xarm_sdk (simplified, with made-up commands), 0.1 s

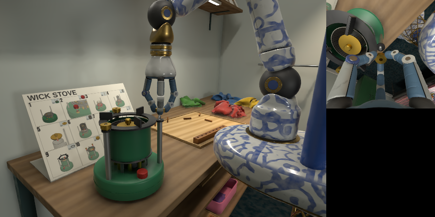R 313 277 245, 0 1 -100, -98 -19 0, 21, tips 0 -18 147, 16 10 146, -17 9 146. Base. Camera -51 717 394, 60 -76 -25, -78 -63 1
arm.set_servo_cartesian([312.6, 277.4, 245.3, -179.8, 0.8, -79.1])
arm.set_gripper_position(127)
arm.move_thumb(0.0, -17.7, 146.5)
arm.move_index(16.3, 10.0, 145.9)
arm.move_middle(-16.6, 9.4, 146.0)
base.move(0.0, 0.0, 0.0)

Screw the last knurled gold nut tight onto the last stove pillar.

arm.set_servo_cartesian([314.1, 276.2, 244.7, -179.8, 0.8, -79.1])
arm.set_gripper_position(39)
arm.move_thumb(0.0, -9.4, 142.9)
arm.move_index(5.6, 3.4, 140.7)
arm.move_middle(-5.7, 2.9, 140.9)
base.move(0.1, 0.0, 0.0)
